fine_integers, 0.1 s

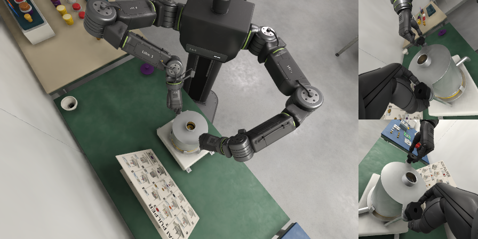R 408 -51 1026, -1 0 -100, 92 40 -1, 19, tips 10 16 105, 12 59 105, 5 38 52, -8 35 47, -18 36 42. L 524 113 1028, 0 0 -100, 20 98 0, 20, tips 13 -17 104, 13 -61 106, 6 -38 53, -8 -35 47, -18 -35 43. Base. Camera 775 12 1844, -36 -4 -93, -30 95 7
40828,-5068,102592,-17158,-26245,56,1945,971,1639,10456,1206,5891,10505,550,3796,5226,-845,3503,4721,-1830,3550,4250,52412,11271,102787,-3106,-31250,1,1979,1275,-1717,10449,1328,-6098,10569,554,-3815,5292,-849,-3510,4707,-1810,-3484,4297,0,0,0

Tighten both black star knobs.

40811,-4974,102633,-17167,-26280,60,413,1846,3634,9954,1449,4399,10120,549,3747,5294,-855,3519,4717,-1801,3552,4232,52333,11456,102987,-3117,-31252,13,476,1419,-3412,10050,1546,-4139,10032,557,-3777,5312,-859,-3529,4681,-1778,-3484,4295,2,6,2
